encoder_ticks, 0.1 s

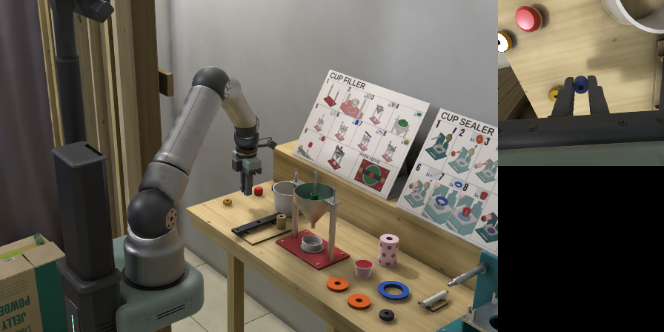R joints -27 48 7 84 -6 48 44, 551 315 64, 0 0 -100, -13 -99 0, 17. Torso joints 503. Camera -679 -1346 1075, 55 73 -41, 80 -60 0
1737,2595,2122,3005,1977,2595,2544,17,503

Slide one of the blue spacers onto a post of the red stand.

1768,2532,2129,3040,1980,2625,2507,0,503
